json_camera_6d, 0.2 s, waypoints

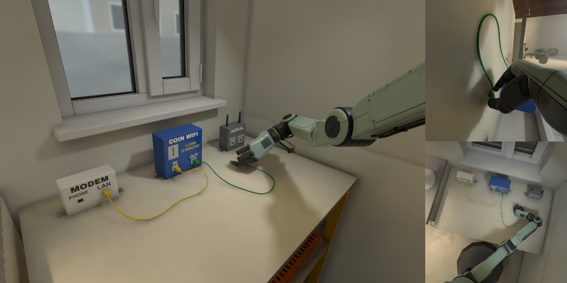R 117 84 931, -68 43 60, -50 33 -80, 11, tips 20 35 149, 21 77 150, 8 52 90, -13 48 80. Base. Camera 472, 3 -91 -40
{"arm": {"position": [0.117, 0.084, 0.931], "rotation": [0.539, 0.843, 0.011, -0.499, 0.329, -0.802], "gripper": 0.011, "thumb": [0.020, 0.035, 0.149], "index": [0.021, 0.077, 0.150], "middle": [0.008, 0.052, 0.090], "ring": [-0.013, 0.048, 0.080]}, "base": [0.000, 0.000, 0.000]}

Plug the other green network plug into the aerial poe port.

{"arm": {"position": [0.114, 0.088, 0.935], "rotation": [0.542, 0.840, 0.011, -0.500, 0.333, -0.800], "gripper": 0.011, "thumb": [0.020, 0.035, 0.149], "index": [0.021, 0.077, 0.150], "middle": [0.008, 0.052, 0.090], "ring": [-0.013, 0.048, 0.079]}, "base": [0.000, 0.000, 0.000]}
